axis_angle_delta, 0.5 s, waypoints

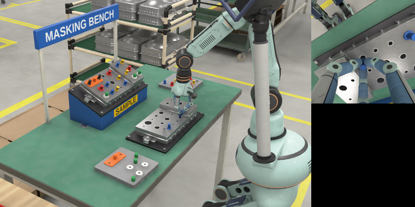R 294 139 87, 0 0 -100, 85 53 0, 7, tips 0 -11 146, 10 5 147, -11 6 146. Base. Camera -379 1573 949, 43 -77 -46, -86 -51 4

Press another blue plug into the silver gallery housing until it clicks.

position: 0.0 -0.1 -2.4; rotation: 0.15 -0.56 -0.81 0.1; gripper: 0.3; thumb: 0.0 1.5 -0.9; index: -2.1 -1.1 -1.5; middle: 1.9 -1.0 -1.3
base: 0.0 0.0 0.0
